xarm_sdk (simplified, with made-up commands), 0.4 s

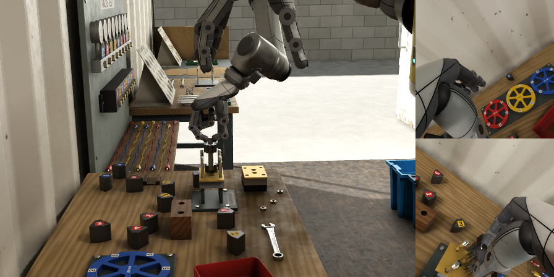R 551 -213 1010, 0 -1 -100, 100 -4 0, 0, tips 18 39 122, 19 61 123, 7 48 68, -11 47 60. L 501 342 1265, 0 0 -100, -100 0 0, 104, tips 9 10 133, 25 -112 135, 6 -113 135, -11 -113 131. Base. Camera 571 1071 1349, -1 -97 -25, -100 2 -2
right.set_servo_cartesian([551.1, -213.2, 1010.0, 179.8, 0.3, 87.8])
right.set_gripper_position(0)
right.move_thumb(17.8, 39.1, 121.7)
right.move_index(19.0, 61.2, 123.3)
right.move_middle(7.4, 48.1, 68.0)
right.move_ring(-10.7, 46.8, 60.4)
left.set_servo_cartesian([500.6, 342.4, 1264.8, 179.8, 0.0, -89.9])
left.set_gripper_position(850)
left.move_thumb(8.8, 9.9, 133.1)
left.move_index(24.9, -112.5, 134.8)
left.move_middle(6.5, -112.6, 135.3)
left.move_ring(-11.4, -113.1, 131.3)
base.move(0.0, 0.0, 0.0)

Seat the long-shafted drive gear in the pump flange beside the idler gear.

right.set_servo_cartesian([550.5, -213.0, 1005.4, 179.7, 0.2, 87.7])
right.move_thumb(18.4, 50.8, 117.0)
right.move_index(21.0, 49.2, 117.0)
right.move_middle(7.4, 47.9, 67.9)
right.move_ring(-10.7, 46.9, 60.4)
left.set_servo_cartesian([498.6, 342.3, 1265.7, 179.9, 0.1, -89.9])
base.move(0.0, 0.1, 0.0)
